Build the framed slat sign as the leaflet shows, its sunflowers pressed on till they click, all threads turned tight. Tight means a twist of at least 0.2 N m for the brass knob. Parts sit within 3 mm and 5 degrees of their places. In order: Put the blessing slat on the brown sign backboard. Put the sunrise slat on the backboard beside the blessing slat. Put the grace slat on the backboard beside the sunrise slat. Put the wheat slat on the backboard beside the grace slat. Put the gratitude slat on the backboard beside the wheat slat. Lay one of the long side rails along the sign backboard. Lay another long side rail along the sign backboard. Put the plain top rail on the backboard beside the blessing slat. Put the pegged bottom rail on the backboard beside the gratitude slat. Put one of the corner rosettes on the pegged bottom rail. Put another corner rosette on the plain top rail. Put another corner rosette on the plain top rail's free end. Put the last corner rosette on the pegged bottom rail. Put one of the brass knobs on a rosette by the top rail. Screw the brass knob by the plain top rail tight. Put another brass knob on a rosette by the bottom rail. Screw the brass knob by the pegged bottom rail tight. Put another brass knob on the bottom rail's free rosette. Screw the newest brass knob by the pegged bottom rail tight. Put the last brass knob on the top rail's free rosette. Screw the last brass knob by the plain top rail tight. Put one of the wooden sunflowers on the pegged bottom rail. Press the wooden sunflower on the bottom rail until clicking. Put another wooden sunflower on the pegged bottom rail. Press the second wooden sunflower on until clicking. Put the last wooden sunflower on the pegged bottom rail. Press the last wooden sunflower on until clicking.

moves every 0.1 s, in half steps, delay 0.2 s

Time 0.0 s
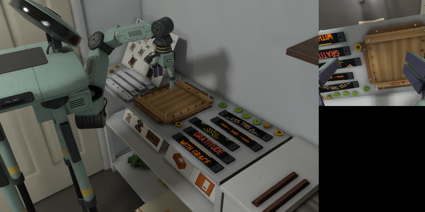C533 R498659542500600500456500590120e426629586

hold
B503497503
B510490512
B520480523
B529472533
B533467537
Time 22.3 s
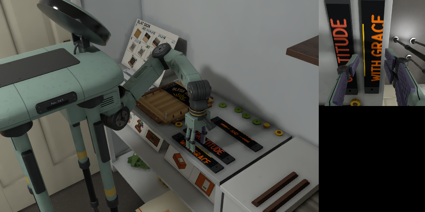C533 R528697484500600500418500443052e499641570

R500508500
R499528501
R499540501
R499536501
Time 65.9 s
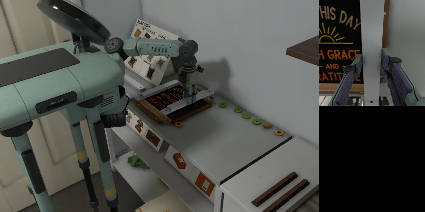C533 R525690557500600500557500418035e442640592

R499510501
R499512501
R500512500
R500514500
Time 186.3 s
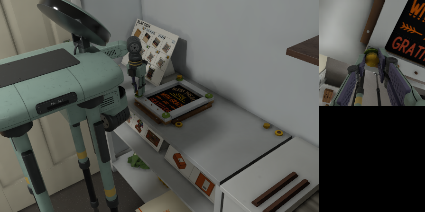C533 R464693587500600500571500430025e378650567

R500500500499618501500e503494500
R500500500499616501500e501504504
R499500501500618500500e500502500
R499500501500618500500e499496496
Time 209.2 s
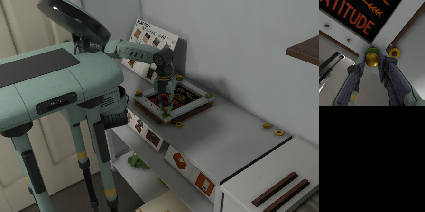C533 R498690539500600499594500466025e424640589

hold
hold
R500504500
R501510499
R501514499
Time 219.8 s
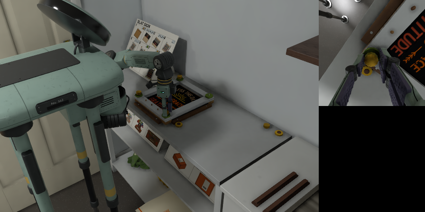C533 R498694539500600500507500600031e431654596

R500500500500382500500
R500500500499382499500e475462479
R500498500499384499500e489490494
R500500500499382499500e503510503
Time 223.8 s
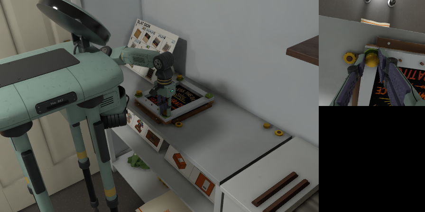C533 R498694538500600499447501585025e430652595

R501500504500616497500e506514503
R503500503500612497510
R503500503501570499506e519534512
hold
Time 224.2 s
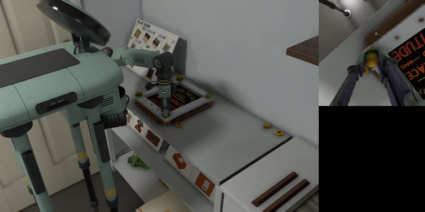C533 R498694538500600499525501597025e432655596

R500500500500504500500
hold
hold
R500500500500452500500
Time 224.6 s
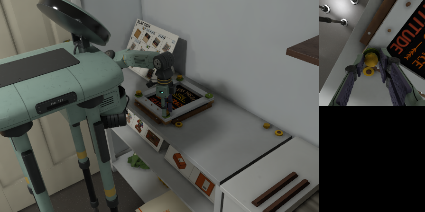C533 R498694538500600500537500593031e433657597

R500500500500406500500e462438480
R499500501500384500500
R500500500500386500500
R500500500500382500500e472452476
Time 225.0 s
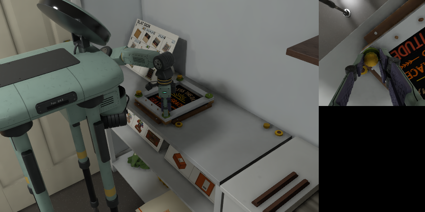C533 R498694538500600500486500599031e428648593

R500500500500382500500e486478488
R500500500499382499500e492492494
R500500500499382499500e499500499
R500500500499382501500e500500500
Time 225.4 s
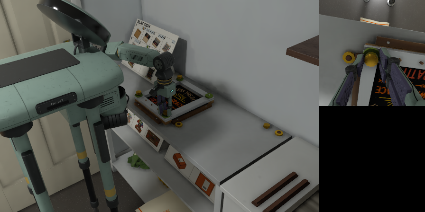C533 R498694538500600500417500556031e424641590

R500500500499382501500e501502501
R500500500500384500500e499498499
R500500500500382500500e501504501
R500500500500382500500e500502500
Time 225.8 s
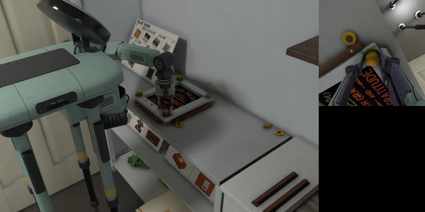C533 R498694538500600499403500477031e424640590

R500500500500384500500e497494497
R500500500500384500500e499498499
R500500500500382500500e503506503
R500500500500384500500e501504501
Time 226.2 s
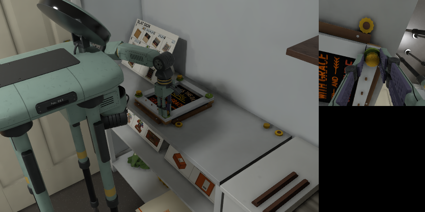C533 R498694538500600500452500412031e424640590

R500500500499384501500e503506503
R500498500499382501500e500500500
R500500500500384500500e497494497
R500500500501384501500e500494497
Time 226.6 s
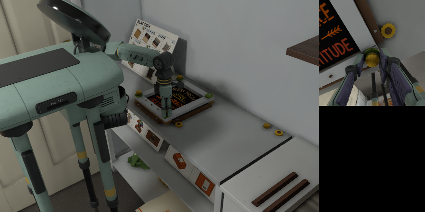C533 R498694538500600499533499406031e424641590

R500500500501390501500e505508506
R500500500500428500500e507514507
R500500500500480500489
R500500500500542500500
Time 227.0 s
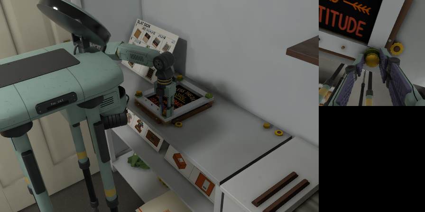C533 R498694538500600500587500450031e424642590

R500500500500590500500
R500502500500612500500e528554524
R499502501500616500500e511522509
R499502501500618500500e503508503
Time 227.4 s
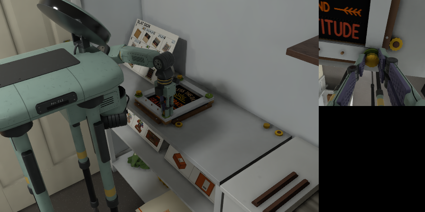C533 R498694538500600500553499415025e429650594

R499502501500618500492e503504500
R499502501500620500500e500502500
R499502501500620500500e497500500
R497502503500618500500e500504500
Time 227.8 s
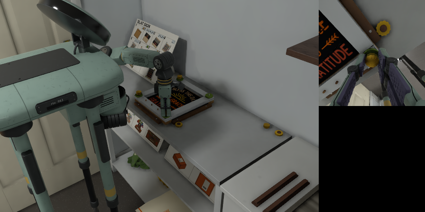C533 R498694538500600499472499404025e430651595

R498502504501618499500e497502500
R498502504501618499500e497500500
R498502504501616499500e494494497
R498502504501618499500e497496497
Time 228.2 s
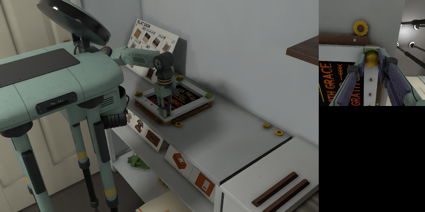C533 R498694538500600499410500456025e430652595

R500502506501618499500e501506501
R500502506501618499500e500502500
R501500504501618499500e496494498
R501500504501616499500e493492498
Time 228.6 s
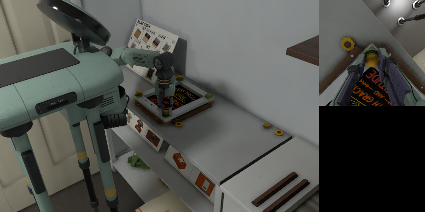C533 R498694538500600499407500537025e430652595

R501502504500618497500e497498497
R501502504500618497500e499506501
R501502504500620497500e501514504
R503500503500620497500e520534509
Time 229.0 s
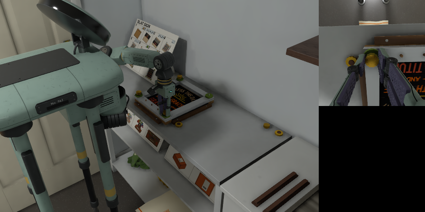C533 R498694538500600499464500593025e430651595

R503500503500610497510
R503500503500572500505
R501502501500528500500
hold
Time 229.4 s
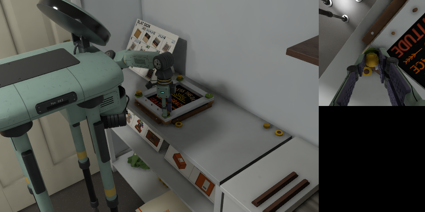C533 R498694539500600499535500594032e435660597

hold
hold
hold
hold
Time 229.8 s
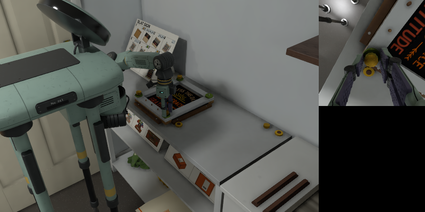C533 R498694538500600499537500593030e435660597

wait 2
R500500500500454500500e478466491
R500500500500408500500
R499498501500384500500
R500498500500384500500e456424470
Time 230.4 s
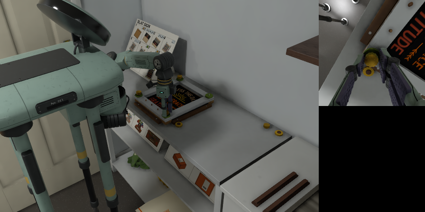C533 R498694538500600500517500599030e431654596

R500500500500382500500
R500500500500384500500e475456479
R500500500500382500500e492490497
R501500501499382499500e499504501
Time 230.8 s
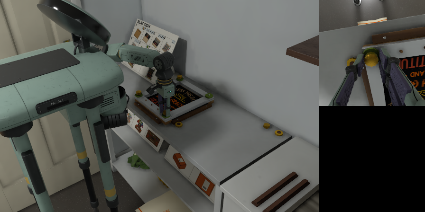C533 R498694538500600500439500579030e424640590

R500500500500382500500e500504503
R500500500500380500500e499498499
R500500500500382500500e501502501
R500500500500380500500e499502501
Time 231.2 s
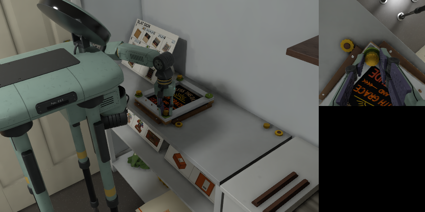C533 R498694538500600500400500509030e424641590

R500500500500384500500e501504501
R500500500500382500500e499498499
R500500500500382500500e503504503
R500500500500382500500e500500500
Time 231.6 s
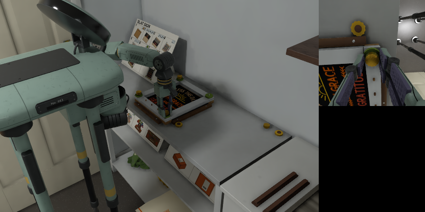C533 R498694538500600500427500432030e424641590

R500500500500382500500e497496497
R500500500500382500500e497496497
R500500500500382500500e503506503
R500500500500382500500e503504503
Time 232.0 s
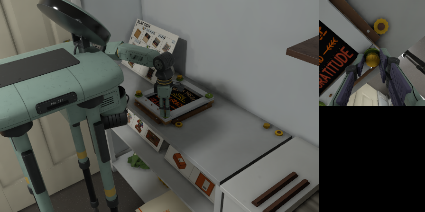C533 R498694538500600500501500400030e424640590

R500500500500382500500e499496499
R500500500500384500500e499496499
R500500500499380501500e500500500
R500500500499388501500e503506503
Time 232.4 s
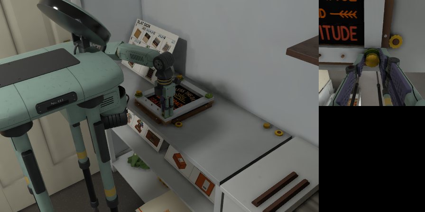C533 R498694538500600500575500434030e424640590

R500500500500426500500e504508504
R500500500500478500490
R500500500500542500500
R500500500500590500500
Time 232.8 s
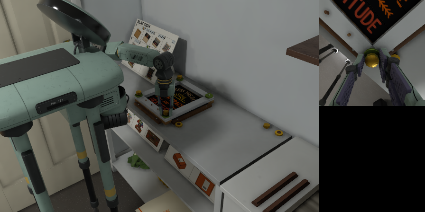C533 R498694538500600500600500491030e424642590

R500500500500614500500e530556524
R500500500500618500500e519536515
R500500500500618500500e508514506
R500500500499616499490e500502500
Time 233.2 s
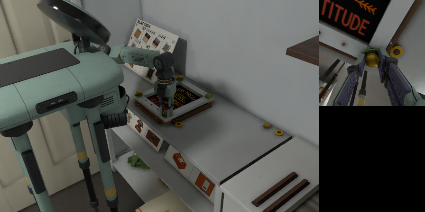C533 R498694538500600500576500435026e430651595

R499500501499618499500e492494497
R499500501500618500500e494496500
R499500501500620500500e501504501
R499500501500618500500e503508503
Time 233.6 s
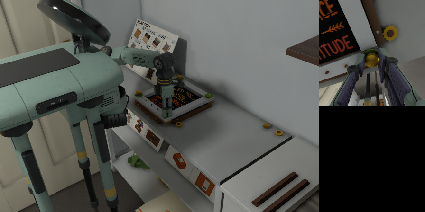C533 R498694538500600499504499400026e429651594

R499500501500616500500e499502501
R497500503500618500500e499500499
R498500504500620500500e494494497
R498500504501618499500e496498498
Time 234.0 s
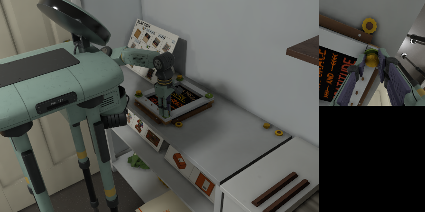C533 R498694538500600499428500431025e430652595

R498500504501618499500e499500499
R498500504501616499500e499500499
R500500506503618500500e500498500
R501500504501616499500e497492497
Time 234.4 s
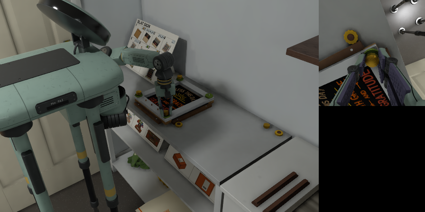C533 R498694538500600499400501507025e429652595

R501500504501616499500e499496499
R501500504501618499500e500500500
R501500504501618499500e500502500
R501500504501618499500e501500499
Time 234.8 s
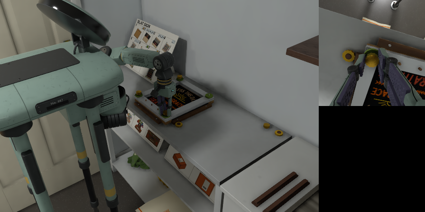C533 R498694538500600499438501578025e429651595

R501500504501616499500e507514504
R501500504501610499510
R503500503501572499506e521534511
hold
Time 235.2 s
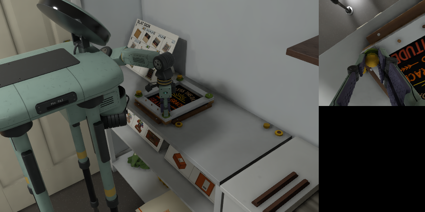C533 R498694538500600499516501599025e432655596

R500500500500504500500
hold
hold
hold
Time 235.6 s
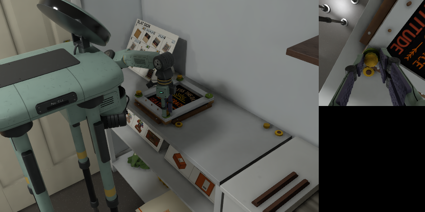C533 R498694538500600499537501593031e433657597

R500500500500456500500
R500500500500412500500e467444482
R500498500500390500500
R499498499500392500500e460426469
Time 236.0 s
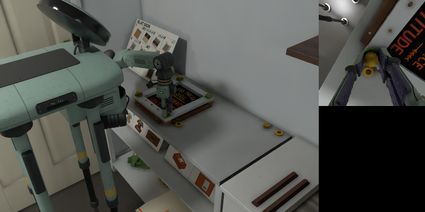C533 R498694539500600499518501598031e430652595

R500500500500390500500e471446475
R500500500500390500500e483472485
R500500500500388500500e493492496
R500500500500388500500e497500500
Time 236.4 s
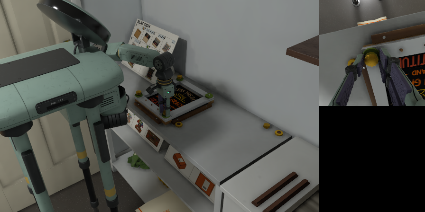C533 R498694538500600500444500583031e424641590

R500500500500390500500e500502503
R500500500500388500500e497498500
R500500500500388500500e500504503
R500500500500388500500e500506503
